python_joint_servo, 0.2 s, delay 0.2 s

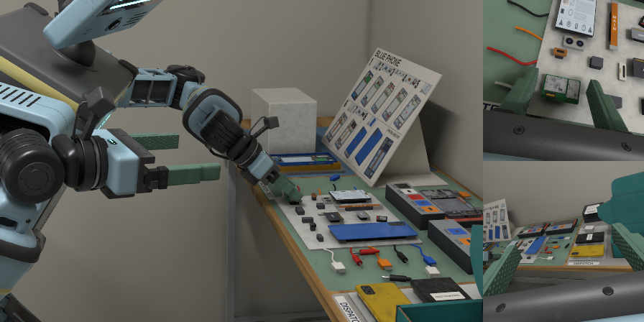R joints 15 48 68 138 -73 63 -5, 373 -396 297, 85 52 -7, 52 -85 -8, 110. L joints 108 59 -91 132 -153 84 91, 533 271 32, 73 17 -66, 22 -98 0, 59. Torso joints 337. Base. Camera 471 -1390 585, -3 96 -28, 100 3 1
right.servo_j([0.269, 0.841, 1.181, 2.405, -1.278, 1.103, -0.089])
right.gripper.move(0.110)
left.servo_j([1.892, 1.029, -1.595, 2.309, -2.670, 1.474, 1.597])
left.gripper.move(0.059)
torso.move(0.337)
base.move(0.000, 0.000, 0.000)

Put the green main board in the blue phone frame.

left.servo_j([1.885, 1.028, -1.597, 2.306, -2.678, 1.471, 1.599])
